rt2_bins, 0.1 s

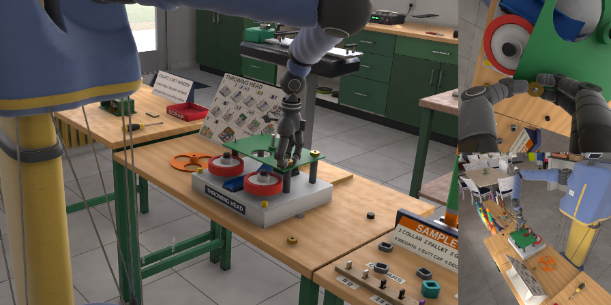R 540 -387 915, 0 0 -100, 89 46 0, 14, tips 0 -21 157, 15 12 157, -15 20 160. Base. Camera -516 -1518 1548, 55 75 -36, 81 -58 3

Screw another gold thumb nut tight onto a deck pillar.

0 128 128 128 128 128 92 254 128 127 129 128 127 127 128 129 129 128 128 128
